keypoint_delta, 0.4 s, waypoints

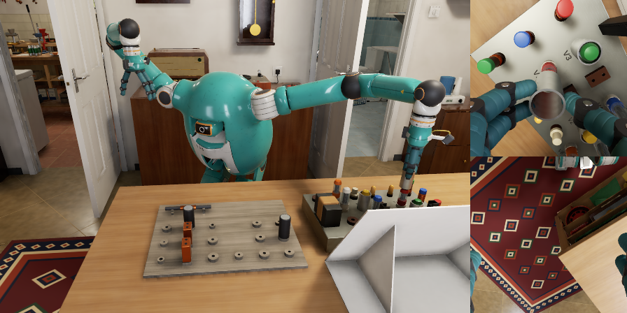R -380 295 1233, 0 100 0, 89 0 -46, 126, tips 0 -75 146, 12 74 147, -12 74 147. L 519 435 849, 0 100 1, -51 1 -86, 24, tips 0 21 145, 12 -19 146, -12 -20 147. Base. Camera 610, 0 41 91, 100 0 0

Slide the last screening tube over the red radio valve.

R500500500 L499516498509500515494500489t500487495i500509497m500511496 B500500500
